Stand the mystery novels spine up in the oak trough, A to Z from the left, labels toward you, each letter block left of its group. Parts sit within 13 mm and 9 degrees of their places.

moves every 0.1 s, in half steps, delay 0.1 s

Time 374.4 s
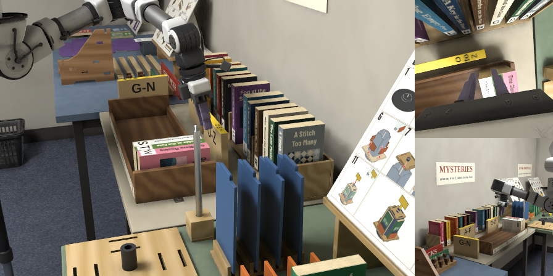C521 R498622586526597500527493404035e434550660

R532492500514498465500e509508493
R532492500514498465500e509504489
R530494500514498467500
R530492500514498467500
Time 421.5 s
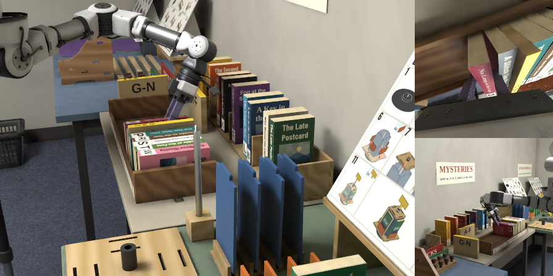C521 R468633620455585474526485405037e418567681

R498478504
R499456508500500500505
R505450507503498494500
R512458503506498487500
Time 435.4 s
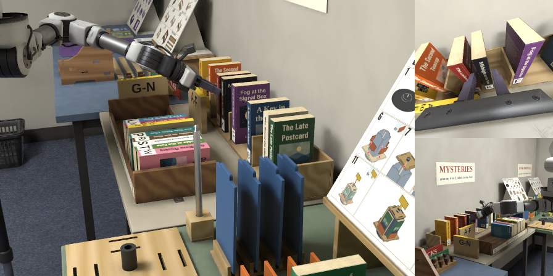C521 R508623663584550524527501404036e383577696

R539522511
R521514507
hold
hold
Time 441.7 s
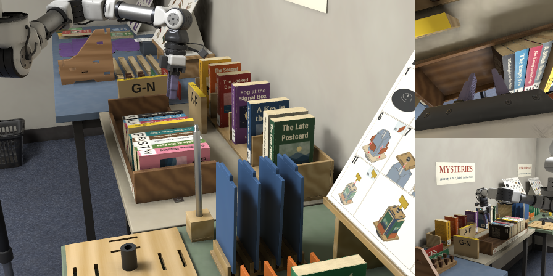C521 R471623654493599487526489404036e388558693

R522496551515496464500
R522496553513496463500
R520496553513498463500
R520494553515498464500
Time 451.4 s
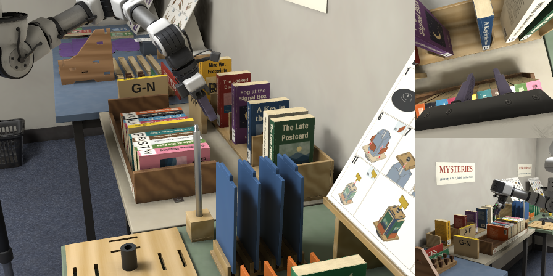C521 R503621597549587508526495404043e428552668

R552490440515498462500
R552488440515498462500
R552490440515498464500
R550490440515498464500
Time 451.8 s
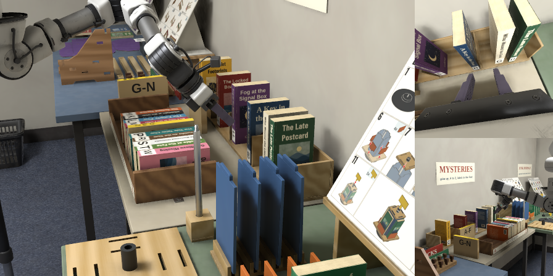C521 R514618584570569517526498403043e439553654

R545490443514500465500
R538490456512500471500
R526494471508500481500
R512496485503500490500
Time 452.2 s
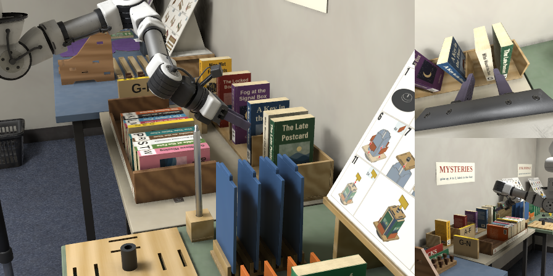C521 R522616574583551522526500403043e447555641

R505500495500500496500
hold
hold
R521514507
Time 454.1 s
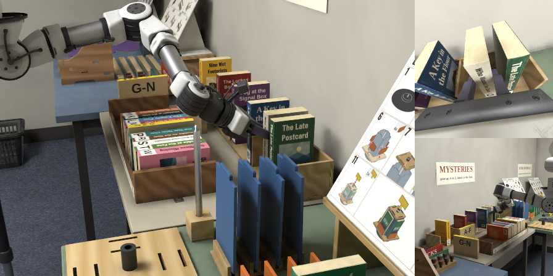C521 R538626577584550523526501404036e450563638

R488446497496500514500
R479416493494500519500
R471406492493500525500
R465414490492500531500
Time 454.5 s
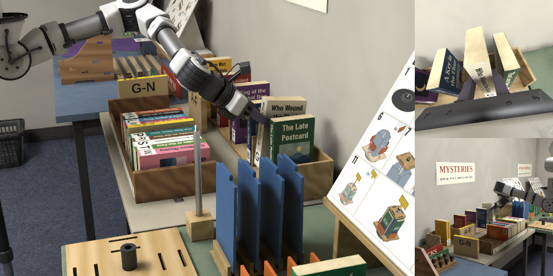C521 R534611576574563521527501404036e447553640

R463428487490500533500e487470506
R461440489490500535500e495496507
R459444489490500535500e500498500
R457446489490500535500
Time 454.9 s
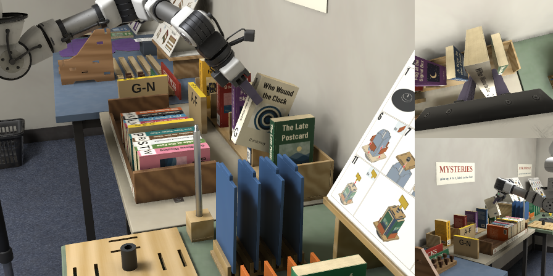C521 R525598574554583515527501404036e445550641

R457444491490500535500
R451448504490500535500
R447456520490500535500
R440470549490500533500
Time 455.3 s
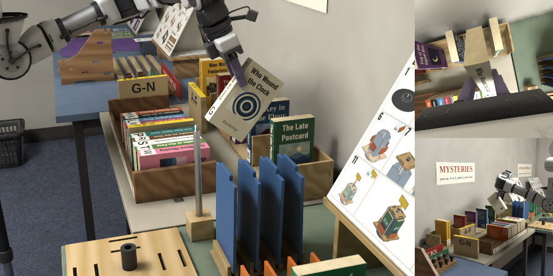C521 R515588575529595508526500404036e444547642

R435482573490500531500
R436494591491500527500
R438502595491500523500e450508580
R440506597491500521500e446512580
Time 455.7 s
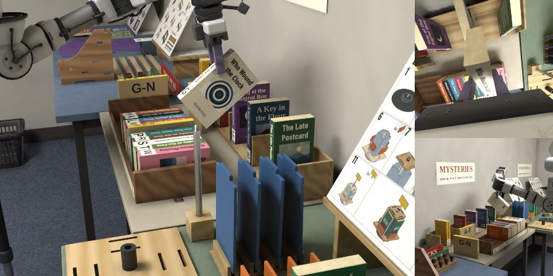C521 R501586592510600500526498403036e436548656

R440506597491500521500e444516576
R439506599491500521500
R439508599491502521500
R440506597491502521500e436510559
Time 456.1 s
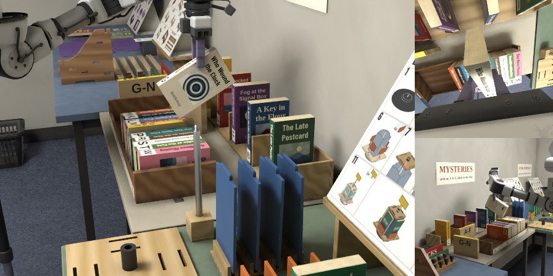C521 R489588613494600493525495403036e424552672

R440506597491500521500e431492550
R440506597491500521500e428484544
R439504599491502521500e433492540
R441504600491502521500e434486532
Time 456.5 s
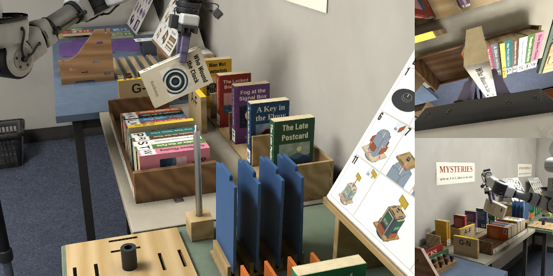C521 R476589633479597487525492404036e409551682

R442506598491502521500e440492527
R440516591489502523500e447494522
R445532584489502523500e453498518
R459562557490502517500e470516518
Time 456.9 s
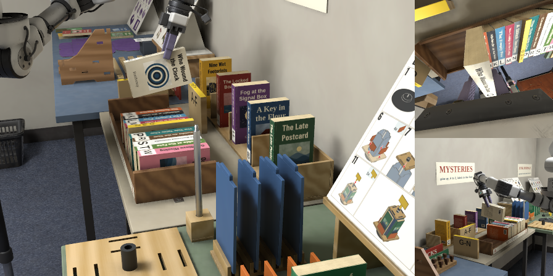C521 R464593653464591480525489404036e397549687

R472590529492502513500e486520512
R483602506493502511500e501528508
R489598495493500509500e507542509
R493578493493500507500
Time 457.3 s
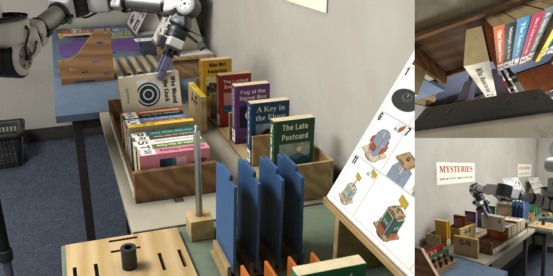C521 R459614656457587475525485404036e396556690

R495552495
R498524498
R498506498498500502500
hold
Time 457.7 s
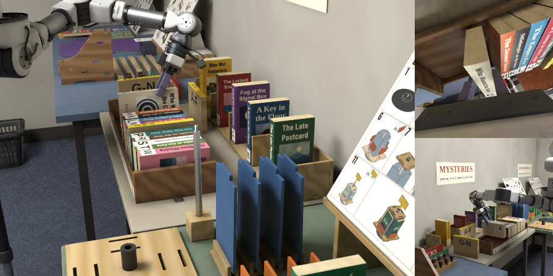C521 R458622655455586474525484405036e397561690

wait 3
R500496500
R500496500500500502500
hold
hold
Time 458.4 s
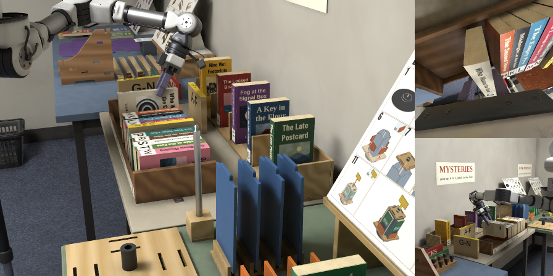C521 R458622655455585474525484405036e397561690

R501518490
R504540480
R505546478
R504538482
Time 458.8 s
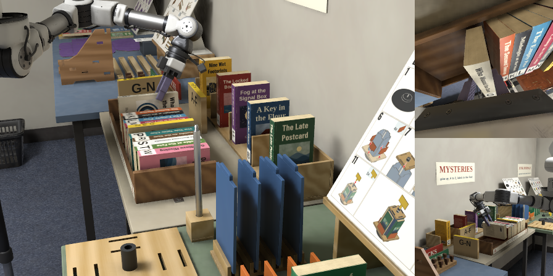C521 R459627653455585474525484405036e399564690

R501528488
R501522494500500500510
R500512498500500500505
hold
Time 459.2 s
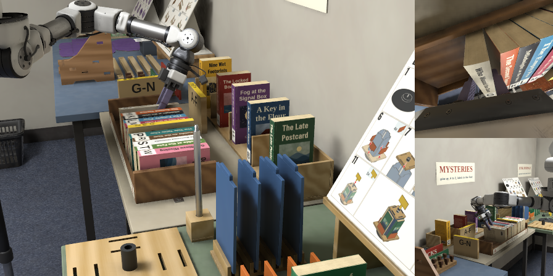C521 R459633651455585474525484405036e400566690

hold
hold
hold
hold
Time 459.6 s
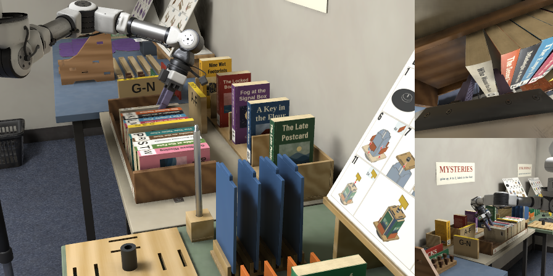C521 R459634650455585474525484405041e400567690

hold
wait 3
R500502502
hold
hold
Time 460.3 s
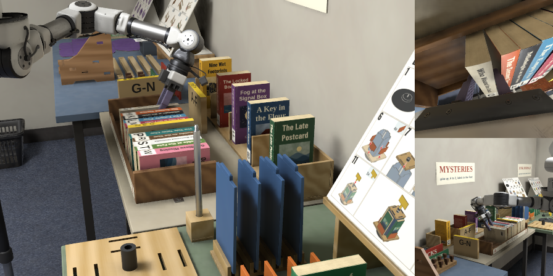C521 R459634651455585474525484405041e400567690

hold
R500478504
R497456510
R493448521500500498500
R490454535503498494500
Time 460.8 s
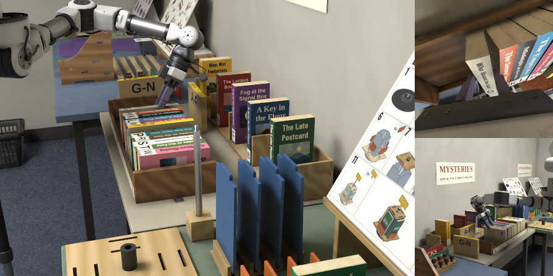C521 R459628652455585474525484405041e398563690

R484470565507496489500
R477484590510496485500
R471490601512496483500
R471492605512496481500
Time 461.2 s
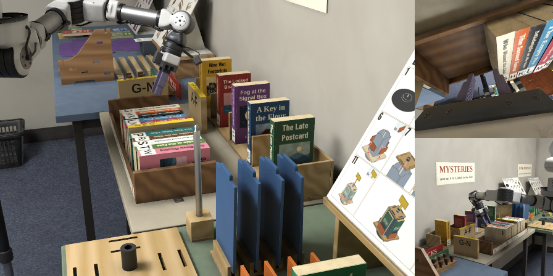C521 R455622667464590477527487404041e385558693

R473492605512496481500
R473490605512496481500
R473490605514496482500
R473490605514496482500
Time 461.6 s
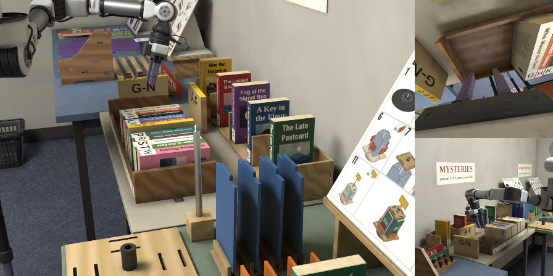C521 R449620690477596485528492404041e370556695

R473492605512496481500
R473490605512496481500
R473490603514496482500
R476490598514498484500
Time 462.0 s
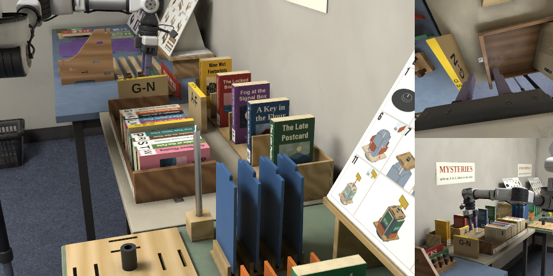C521 R443618713491599494530497405041e359557695

R480492578510498487500
R487496553507498491500
R493498527
R497498508502500498500
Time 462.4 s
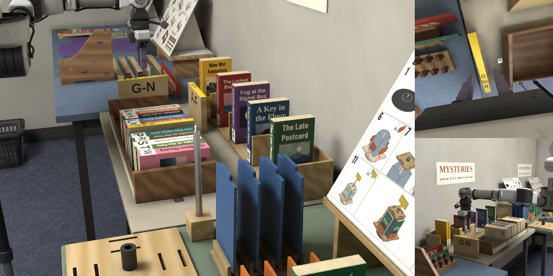C521 R439617728500600500531500405041e355558694

hold
hold
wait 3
R502500498
hold
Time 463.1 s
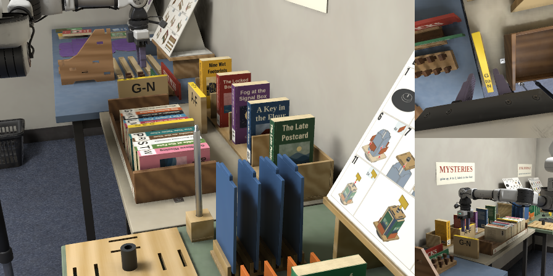C521 R439616728500600501531501405041e355557694

hold
hold
R498522500
R496542500
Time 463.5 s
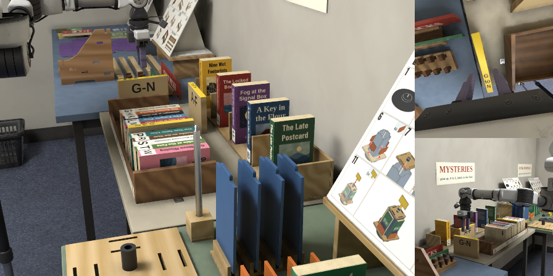C521 R439618728500600501531501405041e355558694

R496550500
R498548500500500500485
R498542498
R500534500
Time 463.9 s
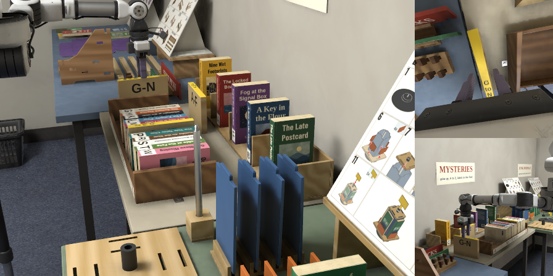C521 R439628728500600501531501405041e354563695

R500518500
hold
hold
R500500500500500500484
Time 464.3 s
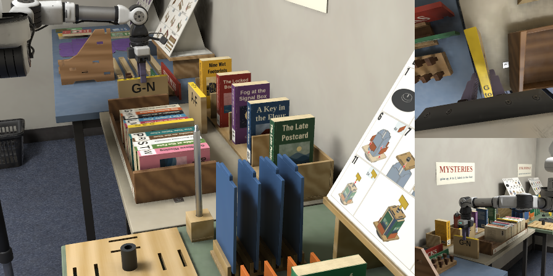C521 R439630728500600501531501405026e354564696

hold
hold
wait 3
R500476500
R500450500
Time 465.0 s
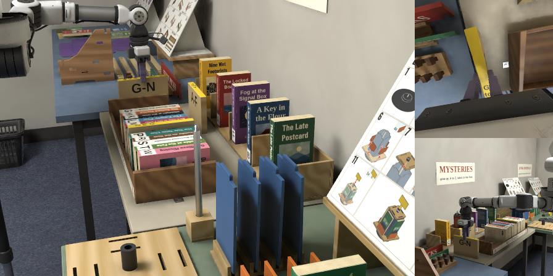C521 R439630727500600501531501405019e354563695

R500422500
R500404500
R501398492
R503406476
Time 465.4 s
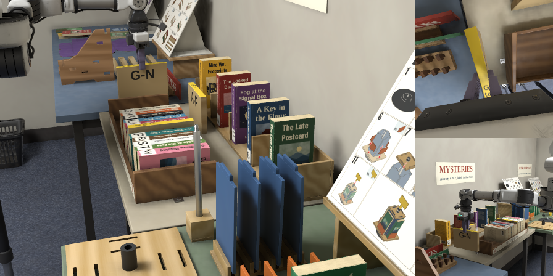C521 R439613727500600501531501405019e354554693

R509440445
R512478417498502502500
R514506403498504502500
R516518399
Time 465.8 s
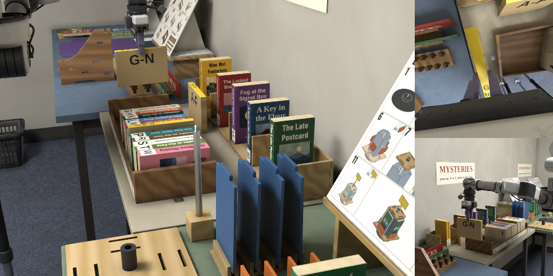C521 R441603714500600500531500405019e353549691

R516524399498502500500
R516524399
R516524399498504500500
R516522399498504500500
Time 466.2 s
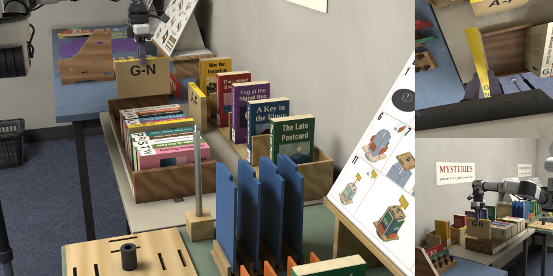C521 R444608692500600500529500404019e354548691

R516522401
R514522401498502500500
R514522403
R513522409498504500500
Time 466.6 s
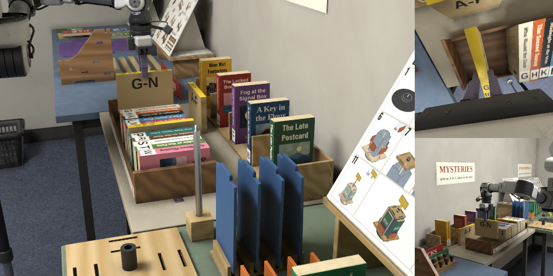C521 R448613671500600499527499404019e361547692

R511516429e534508504
R508510453e525522509
R505504476
R501500492498500500500
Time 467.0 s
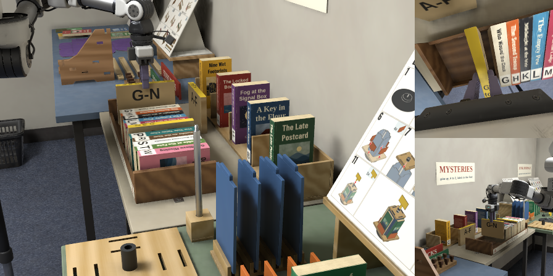C521 R450616657500600498526498403019e366549693

hold
hold
R503520492
R506540483
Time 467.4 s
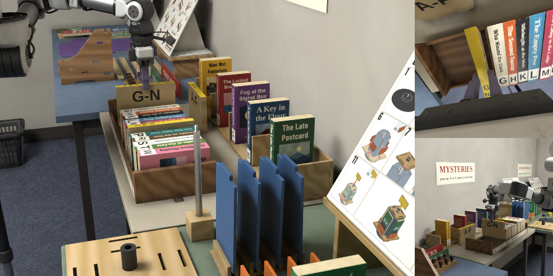C521 R450617657500600498526498403019e367550693

R507546479500502500500
R504538482
R503528488
R501522494500500500510
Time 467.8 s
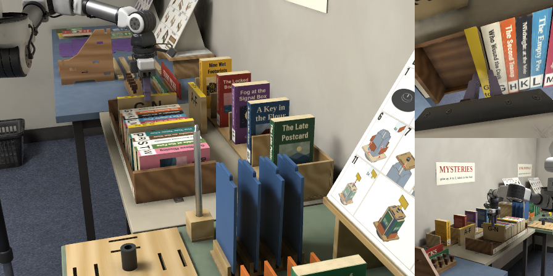C521 R451626653500600498525498403019e371553694

R500512498500500500509
hold
hold
hold
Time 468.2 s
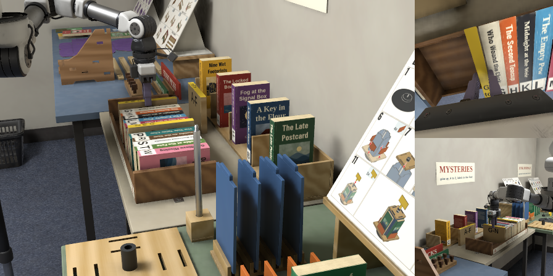C521 R451628653500600498525498403029e372554694

hold
hold
hold
R500480500
R500458500500500498510
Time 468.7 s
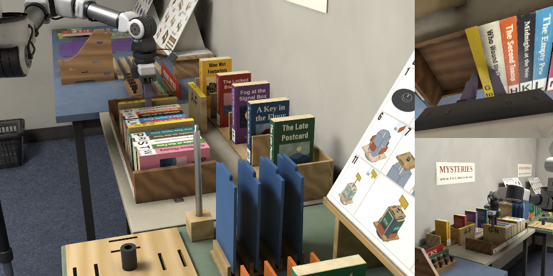C521 R451628653500600498525498403028e371553694

R508450499503500494500
R519458496503500490500
R540476489504500480500
R557492483508498471500
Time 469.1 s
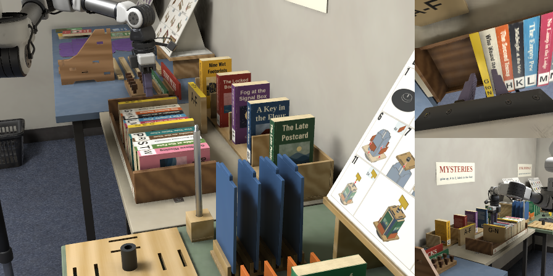C521 R454618652506600500525498403038e371550693

R565500480510498465500
R567500480511500463500
R567500480511500463500
R567500480511498463500
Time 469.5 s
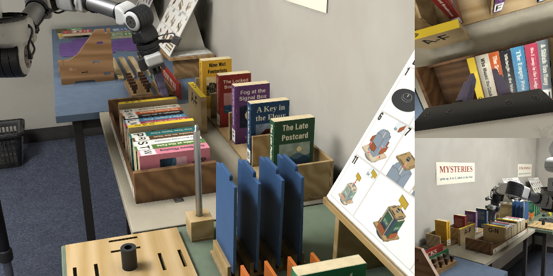C521 R468618648531595507525499403038e375550692

R565500478511498463500
R565498478510500465500e536522502
R565498480510500465500
R567498480511500463500
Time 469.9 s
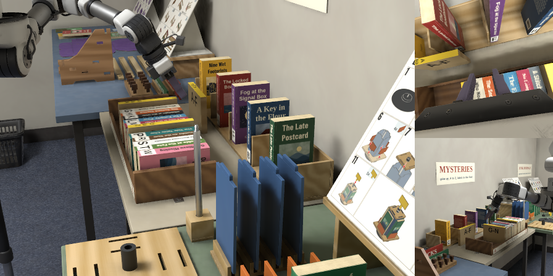C521 R482618643554583514526500403038e383553692

R565496478511500463500
R563496478511500463500
R563496480511500463500
R559496483508498467500
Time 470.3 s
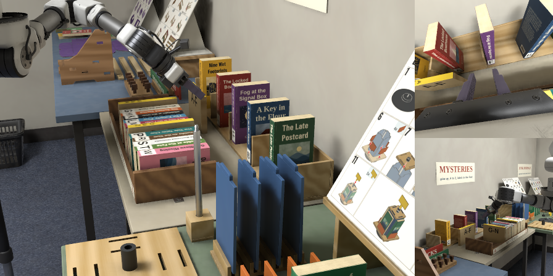C521 R496617639574565520526501403038e394562692

R546496486507498475500e537536494
R531496490506500481500e525524495
R515498496e513514496
Re502506500
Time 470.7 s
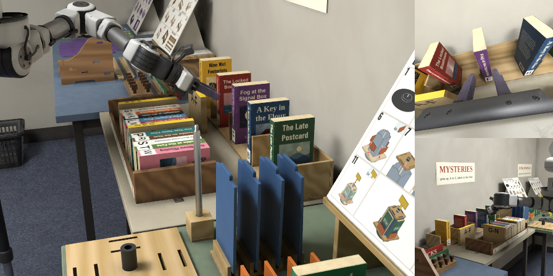C521 R505616636583550523526501403038e399568691

hold
hold
hold
hold
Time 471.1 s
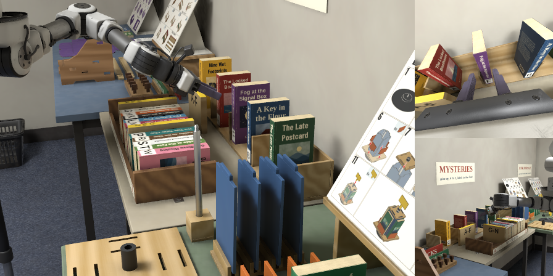C521 R505616636584550523526501403038e399568691

R522514505500498500500
R545526510e527518491
R557534513500498500500e536520484
R555532515500498498496e534522484
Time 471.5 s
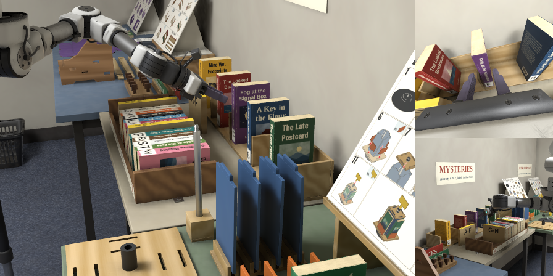C521 R513621638583550524527501404038e404572689

R547528514
R537522511
R521514507
hold
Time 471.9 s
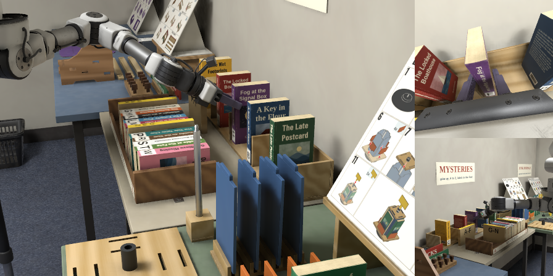C521 R520626640584549525528501404034e408576687

hold
R500500500500500502488
hold
R500500500
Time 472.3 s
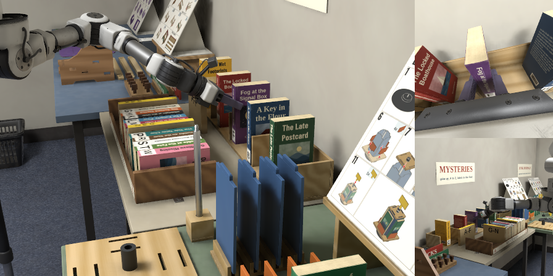C521 R521626640583549525528501404033e409575687

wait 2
R494474497497500506500
R488448497496500514500e494444499
R480418496496500520500e491414495
R471406492493500525500e485404490
